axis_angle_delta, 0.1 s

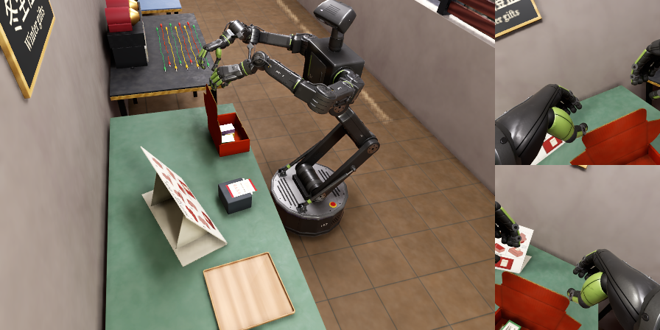R 623 -87 379, 32 32 -89, 94 -1 34, 31, tips 15 24 124, 21 69 125, 4 70 125, -13 70 121, -27 72 109. L 620 81 383, 32 -35 -88, -94 1 -35, 30, tips 15 -24 124, 21 -70 125, 4 -69 125, -12 -70 121, -27 -72 109. Base. Camera 952 1419 1198, -25 -69 -68, -95 31 3

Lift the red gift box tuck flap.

right position: 0.1 0.3 -3.7; rotation: 0.47 0.85 -0.24 0.1; thumb: 0.0 0.0 0.0; index: 0.0 0.0 0.0; middle: 0.0 0.0 0.0; ring: 0.0 0.0 0.0; little: 0.0 0.0 0.0
left position: 0.0 0.4 -3.7; rotation: -0.07 0.99 0.11 0.1; gripper: 3.0; thumb: 0.0 0.0 0.0; index: 0.0 0.0 0.0; middle: 0.0 -0.1 0.0; ring: 0.0 0.0 0.0; little: 0.0 0.0 0.0
base: 0.0 0.0 0.0
